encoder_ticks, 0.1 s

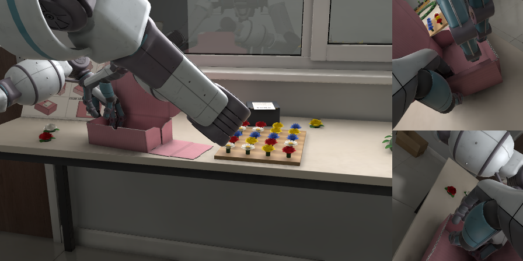R joints 76 22 -52 98 68 -70 -30, 703 100 862, 11 7 -99, 10 99 8, 28, tips 22 35 153, 30 71 152, 5 96 161. L joints 72 23 -32 72 73 -89 -68, 802 137 781, 1 0 -100, 3 100 0, 5, tips 22 -55 150, 30 -77 154, 6 -83 152. Torso joints 432. Base. Camera -550 -611 1199, 92 28 -28, 29 -96 -2
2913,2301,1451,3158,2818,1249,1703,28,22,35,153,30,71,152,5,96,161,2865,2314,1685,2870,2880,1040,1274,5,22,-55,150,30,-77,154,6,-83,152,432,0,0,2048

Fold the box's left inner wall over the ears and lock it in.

2873,2328,1425,3252,2712,1282,1745,27,22,36,153,30,80,154,6,84,157,2863,2309,1679,2856,2874,1047,1263,0,26,-77,140,29,-56,147,6,-82,152,432,0,0,2048
